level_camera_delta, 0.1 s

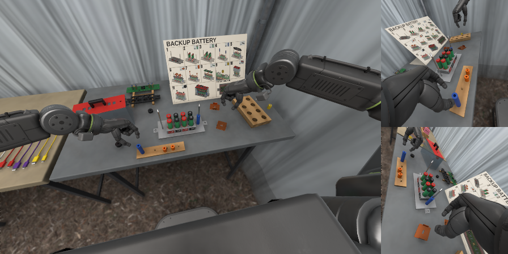R 148 353 373, 0 100 0, -83 0 56, 14, tips 13 21 105, 13 57 105, 6 37 62, -8 34 55, -18 32 50. L -210 410 254, 31 93 -21, -56 0 -83, 16, tips 13 -19 105, 13 -59 106, 5 -37 62, -8 -34 56, -18 -33 50. Base. Camera 507, 0 80 61, 100 0 0

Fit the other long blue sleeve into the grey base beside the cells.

R500500500500500500499t500500500i500500500m500500500r500500501l500500500 L502506499500500500501t500500500i500500500m500501500r501500500l500500500 B500500500
